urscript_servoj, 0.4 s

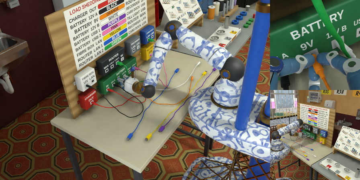R joints 9 66 46 117 32 -92 97, 626 127 66, 93 -27 -26, -37 -62 -69, 5, tips 0 -9 142, 9 6 145, -11 5 145. Torso joints 557. Base. Camera -273 1089 975, 52 -61 -60, -80 -60 -8
servoj([0.1647, 1.1563, 0.8096, 2.0418, 0.5620, -1.6117, 1.6961])
rq_move(245)
set_thumb([0.000, -0.009, 0.142])
set_index([0.009, 0.006, 0.145])
set_middle([-0.011, 0.005, 0.145])
set_torso([0.557])
set_base([0.000, 0.000, 0.0000])

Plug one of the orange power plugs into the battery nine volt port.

servoj([0.1661, 1.1580, 0.8060, 2.0103, 0.5558, -1.5872, 1.6828])
rq_move(250)
set_thumb([0.000, 0.001, 0.137])
set_index([-0.013, -0.007, 0.129])
set_middle([0.011, -0.007, 0.130])
